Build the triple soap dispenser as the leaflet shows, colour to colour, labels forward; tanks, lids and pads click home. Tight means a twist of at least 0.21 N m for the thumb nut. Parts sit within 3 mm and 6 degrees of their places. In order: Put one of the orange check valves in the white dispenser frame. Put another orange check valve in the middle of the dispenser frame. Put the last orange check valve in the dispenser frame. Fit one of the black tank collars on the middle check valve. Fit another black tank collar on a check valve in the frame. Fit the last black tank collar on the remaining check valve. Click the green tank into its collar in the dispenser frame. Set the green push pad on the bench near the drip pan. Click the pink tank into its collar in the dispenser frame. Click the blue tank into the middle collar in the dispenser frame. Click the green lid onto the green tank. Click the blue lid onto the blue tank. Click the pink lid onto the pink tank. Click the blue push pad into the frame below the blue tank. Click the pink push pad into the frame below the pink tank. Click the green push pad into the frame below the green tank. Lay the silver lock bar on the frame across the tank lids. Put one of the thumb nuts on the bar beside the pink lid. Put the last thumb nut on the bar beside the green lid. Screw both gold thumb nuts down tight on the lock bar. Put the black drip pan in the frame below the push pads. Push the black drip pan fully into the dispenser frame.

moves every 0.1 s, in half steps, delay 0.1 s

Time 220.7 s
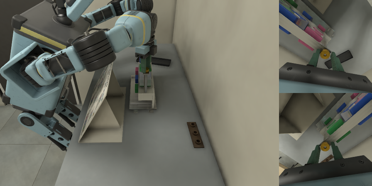C537 R508614444500600500541500591036e469559378 L506616520500600500447500585036e468578585

R500500500499394502500e507516498 L500498500500392500500e496484501
R500500500500392500500 L500500500500392500500
R500500500500392500500 L500500500500394500500e496486499
R500500500500394500500e503506499 L500500500500396500500
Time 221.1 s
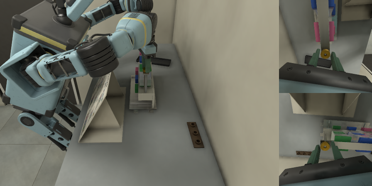C537 R508614444500600500461500592036e470563377 L506616520500600500402500519036e467574585

R502500501500396500500 L500498500500396500500
R499500502500396500500 L500500500498394499500
R500502500499394502500 L500502500498394499500e494484500
R501500498498392499500 L500500500499394502500
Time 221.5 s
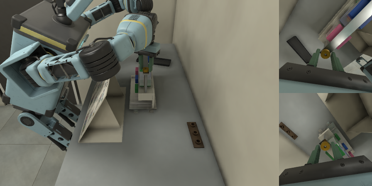C537 R508614444500600500407500536036e472566377 L506616520500600500418500442036e466572585

R500500500500392500500e504512499 L500498500499392502500
R500500500500392500500 L500500500500392500500
R500500500500394500500 L500500500500394500500e492480498
R500500500499392502500 L500500500500392500500
